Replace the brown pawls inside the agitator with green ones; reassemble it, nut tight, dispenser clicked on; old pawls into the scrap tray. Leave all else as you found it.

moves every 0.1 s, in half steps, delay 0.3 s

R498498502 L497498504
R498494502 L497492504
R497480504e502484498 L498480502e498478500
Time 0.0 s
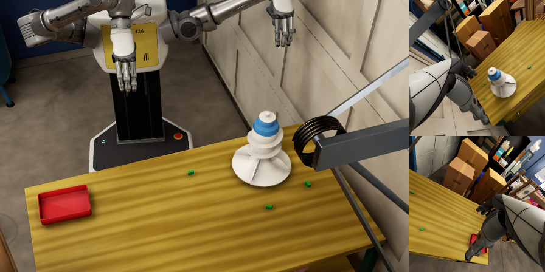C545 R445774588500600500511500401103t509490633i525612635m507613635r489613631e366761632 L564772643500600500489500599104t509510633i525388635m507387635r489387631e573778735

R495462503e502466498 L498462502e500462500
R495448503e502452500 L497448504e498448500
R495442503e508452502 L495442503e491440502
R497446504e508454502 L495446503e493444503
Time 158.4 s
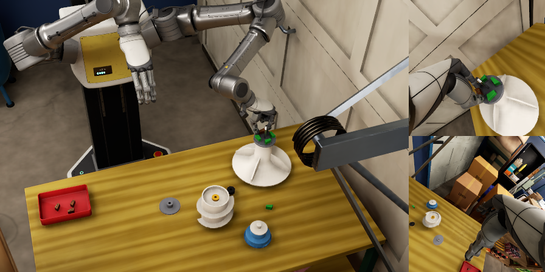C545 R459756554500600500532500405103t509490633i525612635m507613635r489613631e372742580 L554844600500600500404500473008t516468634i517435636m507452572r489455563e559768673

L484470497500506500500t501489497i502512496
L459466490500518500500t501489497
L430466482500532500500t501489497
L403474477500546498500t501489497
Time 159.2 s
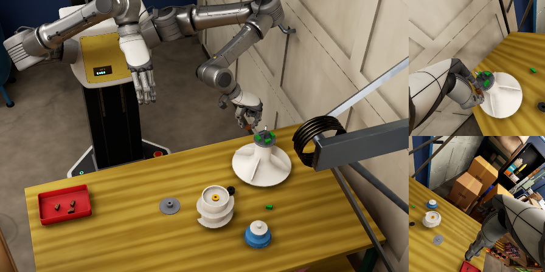C545 R459756554500600500532500405103t509490633i525612635m507613635r489613631e372742580 L535835595501600500400501503009t515469634i517436636m507451568r489454560e556765669

L378508470500558500500t501489497
L378510470500558500500t501489497
L378514470500558502500t501489497e470510435
L378516470500558502500t501489497e470522433
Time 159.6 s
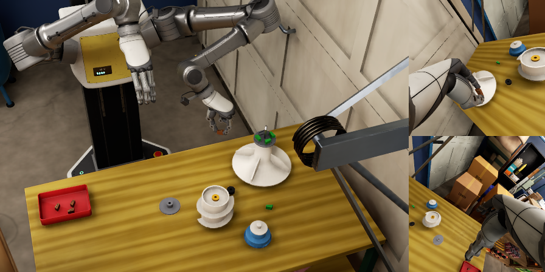C545 R459756554500600500532500405103t509490633i525612635m507613635r489613631e372742580 L511836589502600500410502543009t515469634i517436636m507451568r489454560e552764657

L378518470500560502500t501489497
L378520468500560502500t501489497
L380520468500558502500t501489497
L380522468500558502500t501489497e457526437
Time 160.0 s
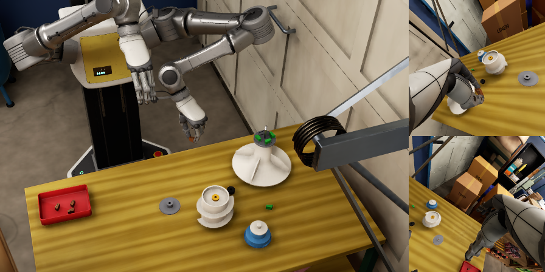C545 R459755554500600500532500405103t509490633i525612635m507613635r489613631e372742580 L486839582502600500434501575009t515469634i517436636m507451568r489454560e545767643

L378524470500558502500t501489497e455528438
L379526470500558502500t501489497e454528442
L379526470500560502500e454530446
L382526469497560504500e449530449
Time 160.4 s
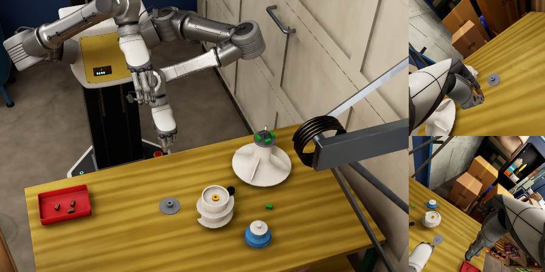C545 R459756554500600500532500405103t509490633i525612635m507613635r489613631e372742580 L462844576502600500470501595009t515469634i517436636m507451568r489454560e535772629

L380528468497558504500e447536449
L382530469500558502500e443538450
L382532469500558502500e440534454
L382532469499558504500
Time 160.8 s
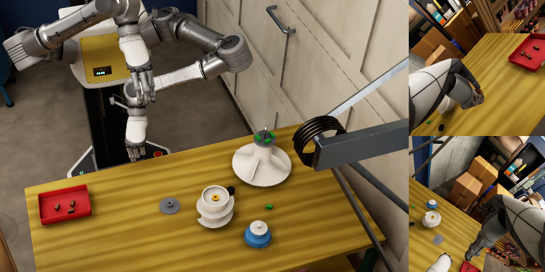C545 R459756554500600500532500405103t509490633i525612635m507613635r489613631e372742580 L437850570501600499511501599009t515469634i517436636m507451568r489454560e524777618

L384532469499560504500
L384534469500560502500
L386538469498558502500e412518462
L386540469499558504500e401510466
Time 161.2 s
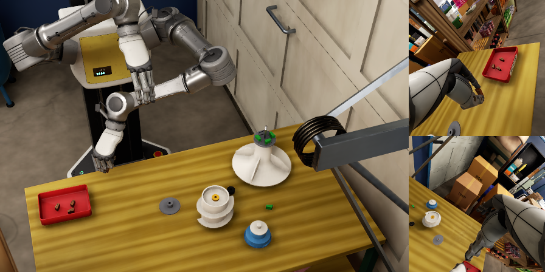C545 R459756553500600500532500405103t509490633i525612635m507613635r489613631e373743580 L416856564501600499546500589009t515469634i517436636m507451568r489454560e513781611

L394540471499558504500e395500473
L407540476499554504500
L427534479497548504500
L446528483498538502500
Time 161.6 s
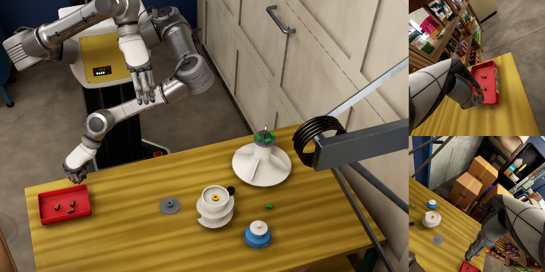C545 R459756553500600500532500405103t509490633i525612635m507613635r489613631e372742580 L393864558500600500578500562009t515469634i517436636m507451568r489454560e494783603

L467520490498526502500
L486510497e480516496
L500502500500504502500
hold
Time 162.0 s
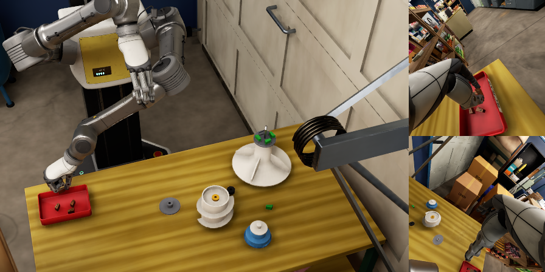C545 R458755553500600500532500405103t509490633i525612635m507613635r489613631e373743580 L378871554499600500594501534009t515469634i517436636m507451568r489454560e473784600

hold
hold
hold
hold
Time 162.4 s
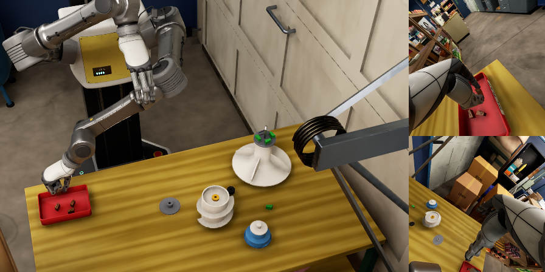C545 R459756553500600500532500405103t509490633i525612635m507613635r489613631e372742580 L378872554499600500595501532009t515469634i517436636m507451568r489454560e472785600

L503498505
L505498505
hold
hold
hold
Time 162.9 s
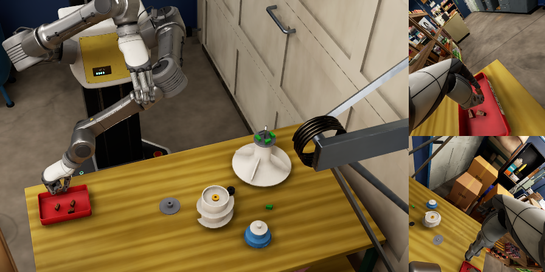C545 R458756553500600500532500405103t509490633i525612635m507613635r489613631e372742580 L378872554499600500595501532009t515469634i517436636m507451568r489454560e473784600

L501508504
L503520507
L503532507
L503538505
L502534502
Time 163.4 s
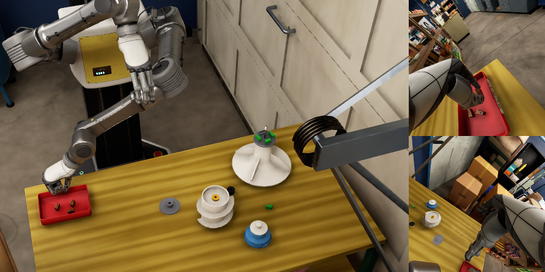C545 R458756553500600500532500405103t509490633i525612635m507613635r489613631e372742580 L378874554499600500595501532009t515469634i517436636m507451568r489454560e473786600

L500526502e490520498
L502512502498498500500
L501502504
hold
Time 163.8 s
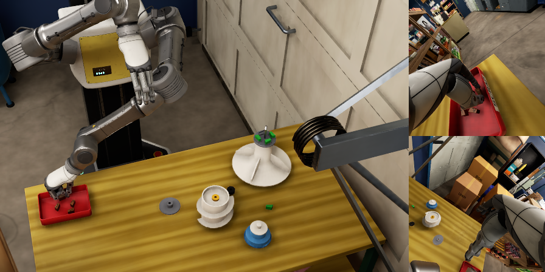C545 R459756553500600500532500405103t509490633i525612635m507613635r489613631e372742580 L378880554499600500595501532009t515469634i517436636m507451568r489454560e472790599

hold
Lt501491498i501508497
Lt500497499i500503499
Lt500501500i500499500
hold
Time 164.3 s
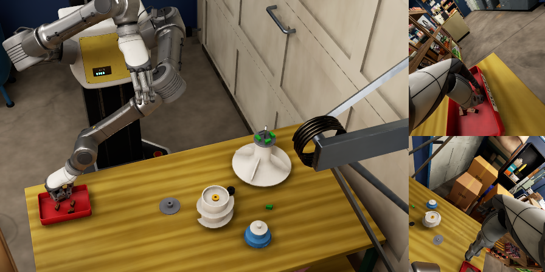C545 R459756553500600500532500405103t509490633i525612635m507613635r489613631e372742580 L378882554499600499595501533009t515469634i517436636m507451568r489454560e471790599

Lt500501500
L502496502t500501500i500499500
L501488504t500503500i500497500
L501478504t499507500i499491500m500501503r500501503
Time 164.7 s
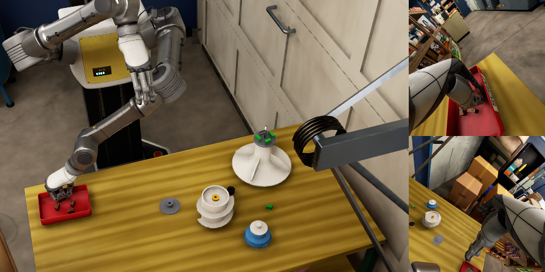C545 R458756553500600500532500405103t509490633i525612635m507613635r489613631e372742580 L378882554499600499595501533011t515470634i517434636m507451568r489454560e471790599

L501464504t498509500i499488500m500501505r500501506
L506456503500498500500t498510500i499488500m499501508r500501506
L530450502500488500500t499506500m499501508r500501506
L559448501500474500500t500502500m500500506r500501505
